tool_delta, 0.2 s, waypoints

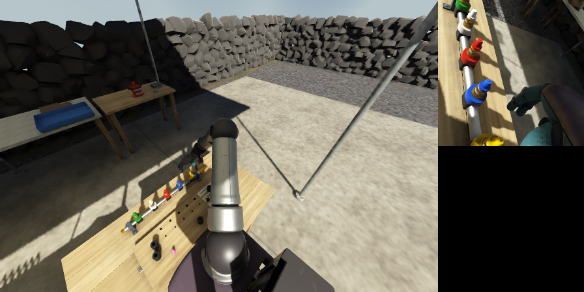R -199 775 609, 0 100 0, -99 0 -15, 81, tips 15 -3 125, 24 93 126, 6 94 125, -10 40 66, -21 39 60. Base. Camera 886, 0 68 74, 100 0 0

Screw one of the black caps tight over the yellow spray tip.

R515483504500500492482t500511500i500489500m500488501l500500500 B500500500
